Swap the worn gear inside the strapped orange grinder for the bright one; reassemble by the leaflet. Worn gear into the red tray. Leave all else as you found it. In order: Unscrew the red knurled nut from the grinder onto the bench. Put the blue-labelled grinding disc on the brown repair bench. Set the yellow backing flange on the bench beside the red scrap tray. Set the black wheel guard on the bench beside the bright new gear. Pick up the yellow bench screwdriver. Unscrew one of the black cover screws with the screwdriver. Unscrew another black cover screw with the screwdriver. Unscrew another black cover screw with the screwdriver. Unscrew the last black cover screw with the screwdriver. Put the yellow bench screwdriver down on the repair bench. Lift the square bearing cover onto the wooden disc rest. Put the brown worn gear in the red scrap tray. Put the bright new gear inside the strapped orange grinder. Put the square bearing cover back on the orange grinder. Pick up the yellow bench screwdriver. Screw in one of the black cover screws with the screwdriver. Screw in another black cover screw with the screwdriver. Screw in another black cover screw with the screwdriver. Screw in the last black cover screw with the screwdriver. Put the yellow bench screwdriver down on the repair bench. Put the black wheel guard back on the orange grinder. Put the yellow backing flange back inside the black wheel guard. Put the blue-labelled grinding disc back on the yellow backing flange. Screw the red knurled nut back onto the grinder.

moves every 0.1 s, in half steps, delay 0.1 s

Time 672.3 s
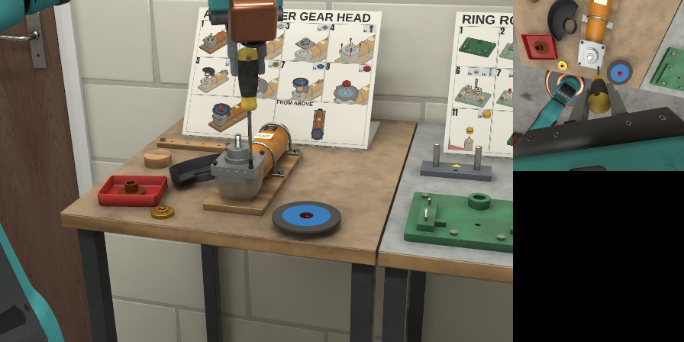C522 R495567532500600500600500502031

hold
R500502498
hold
R500500498500500500500
R500494498500486500500
R500486498500466500500
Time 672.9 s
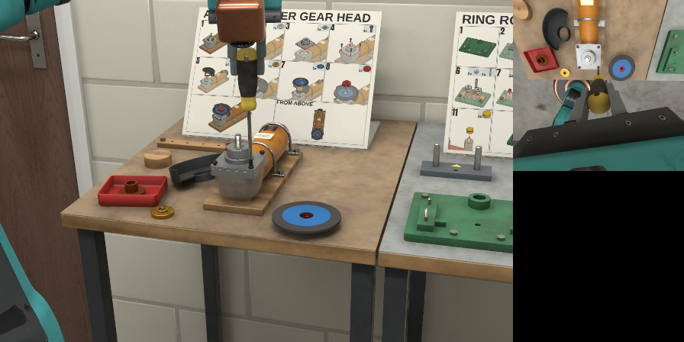C522 R495567532500600500600500496031

R500486498500434500500
R500490498500404500500
R498496498500384500500
R499496498500378500500
R499496497500376500500
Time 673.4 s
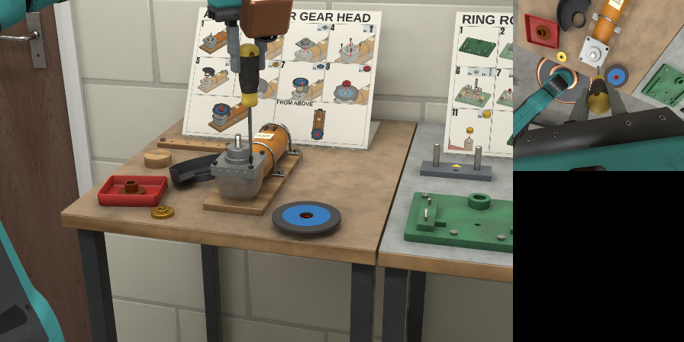C522 R495566532500600500584500554031

R498498499500376500500
R499498498502376499500
R499498498502376499500
R499498498502376499500
R498498498500376500500
